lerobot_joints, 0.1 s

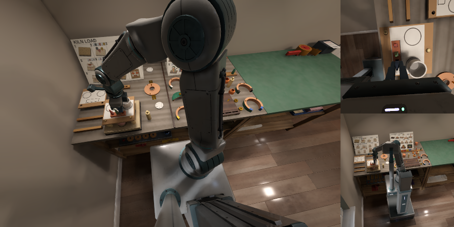R joints -17 17 33 115 -3 43 -40, 359 341 993, 0 17 -98, 100 0 0, 10. Torso joints 497. Base. Camera -9 139 1493, 51 -9 -86, -17 -99 0
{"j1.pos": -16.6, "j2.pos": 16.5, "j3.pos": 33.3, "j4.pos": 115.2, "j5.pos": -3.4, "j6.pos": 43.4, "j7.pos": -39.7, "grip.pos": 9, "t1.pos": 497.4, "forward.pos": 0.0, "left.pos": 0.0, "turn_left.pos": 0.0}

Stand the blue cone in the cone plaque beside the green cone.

{"j1.pos": -16.9, "j2.pos": 17.1, "j3.pos": 33.1, "j4.pos": 115.5, "j5.pos": -3.8, "j6.pos": 42.6, "j7.pos": -39.3, "grip.pos": 6, "t1.pos": 497.5, "forward.pos": 0.0, "left.pos": 0.0, "turn_left.pos": 0.0}
